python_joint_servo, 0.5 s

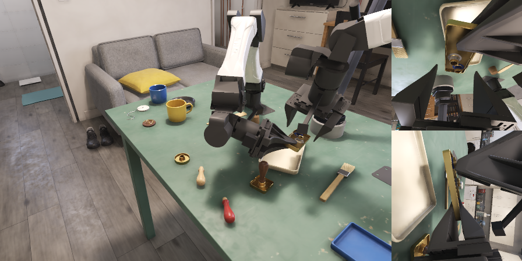R joints 39 36 94 41 17 2, 248 66 80, -57 77 -28, -27 15 95, 8. L joints 57 -8 119 60 68 -105, 193 50 92, -23 -32 -92, 31 -92 24, 75. Camera 713 426 450, -40 -76 -51, -87 49 -5
right.servo_j([0.688, 0.630, 1.638, 0.716, 0.292, 0.036])
right.gripper.move(0.008)
left.servo_j([0.998, -0.140, 2.076, 1.053, 1.192, -1.824])
left.gripper.move(0.075)

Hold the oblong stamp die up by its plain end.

right.servo_j([0.678, 0.627, 1.639, 0.760, 0.308, 0.044])
right.gripper.move(0.004)
left.servo_j([0.854, -0.147, 1.822, 1.352, 1.201, -1.831])
